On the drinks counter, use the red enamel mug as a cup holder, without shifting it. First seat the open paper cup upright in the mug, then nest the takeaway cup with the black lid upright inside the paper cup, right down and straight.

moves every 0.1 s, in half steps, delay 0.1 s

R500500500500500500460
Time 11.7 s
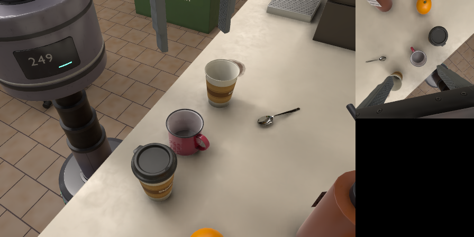C548 R505573361500600500410500456110e444474402

R502506508500500500460
R508518521501500498460
R514536542502500497500
R520554562503500495460
R523566573503500492466
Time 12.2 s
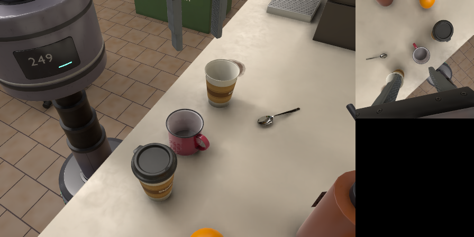C548 R507579368501600501410502456060e445474404

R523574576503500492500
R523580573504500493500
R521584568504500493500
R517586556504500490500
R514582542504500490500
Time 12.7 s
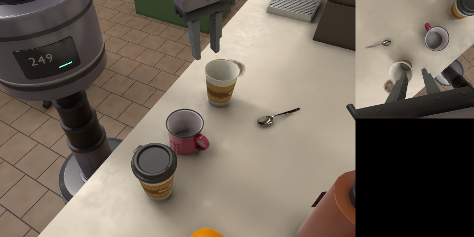C548 R513601387507600504410508456036e453479408

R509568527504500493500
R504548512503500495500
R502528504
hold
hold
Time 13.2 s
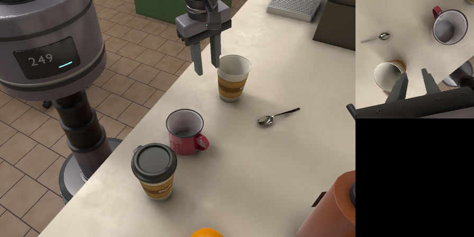C548 R515615392511599506411513456036e460486408

hold
hold
R507504507
R512506515
R513496517
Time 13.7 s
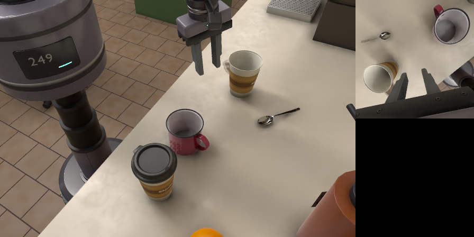C548 R516615393511599506411513456036e461486408

R509486515
R505482508
R501484503
R500490500
hold
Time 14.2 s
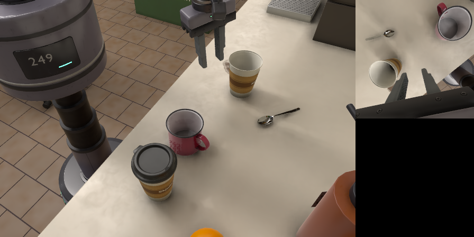C548 R517612396512599506411513456036e460485410

hold
hold
R513502506
R532506513
R554516519
R567526525
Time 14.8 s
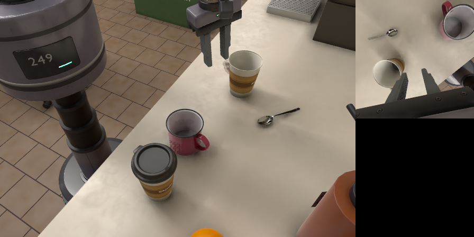C548 R522613398511599506411513456036e462486411

R553542521
R532552513
R516544505
R505530503
R501516503
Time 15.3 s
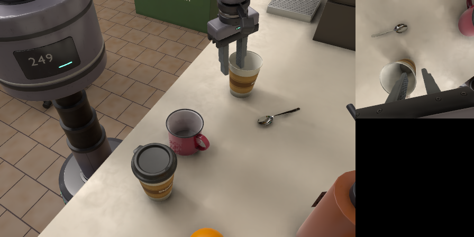C548 R532624402511599506411512456036e471499413

hold
R500500500
hold
R500500500501500498464
hold
hold
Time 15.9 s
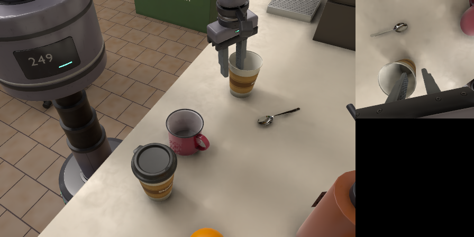C548 R533625402512599506411513456036e472500413

hold
hold
hold
R500498500
R500488500
